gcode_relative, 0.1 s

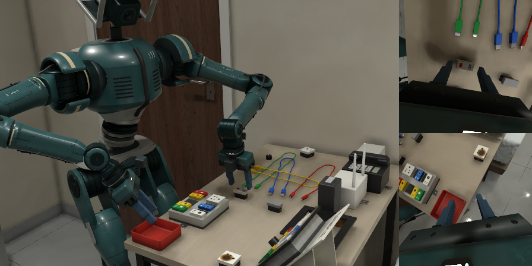R 403 -205 127, 37 44 -82, 76 -65 -1, 50. L 362 196 54, -3 22 -98, 99 14 0, 59. Base. Camera 1262 -824 691, -69 65 -32, 70 71 -6

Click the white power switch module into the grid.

T2 G91 G1 X0.4 Y-0.2 Z-4.9
